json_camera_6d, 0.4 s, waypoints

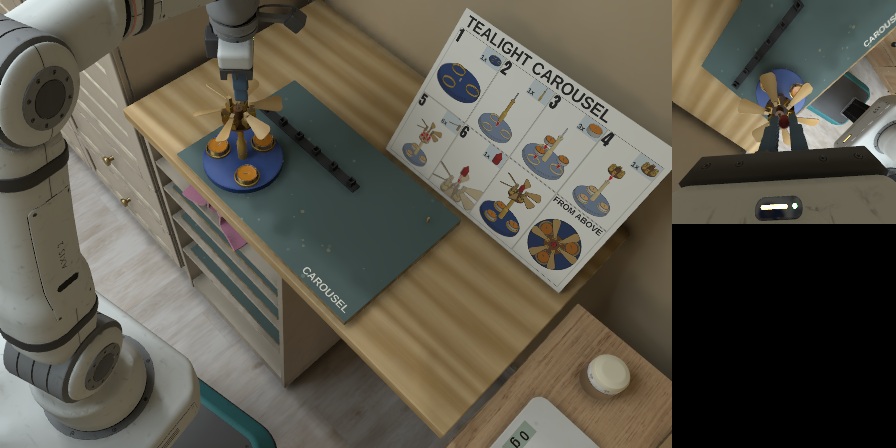R -152 -217 969, -7 52 85, 5 85 -52, 14. Camera 938, 7 -52 -85
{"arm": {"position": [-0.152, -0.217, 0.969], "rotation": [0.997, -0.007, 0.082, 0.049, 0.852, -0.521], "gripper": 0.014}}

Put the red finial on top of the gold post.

{"arm": {"position": [-0.163, -0.217, 0.985], "rotation": [0.996, -0.005, 0.085, 0.048, 0.854, -0.517], "gripper": 0.000}}
